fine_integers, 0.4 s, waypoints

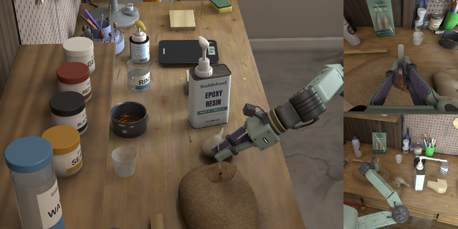R 755 -65 1048, 81 -2 -59, -3 -100 -1, 8. Base. Camera 952 1031 1980, -5 -80 -59, -100 7 0
75525,-6528,104786,27953,-421,14230,833,0,0,0

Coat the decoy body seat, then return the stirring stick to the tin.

74545,-6249,104693,27968,-468,14059,0,77,-4,-1
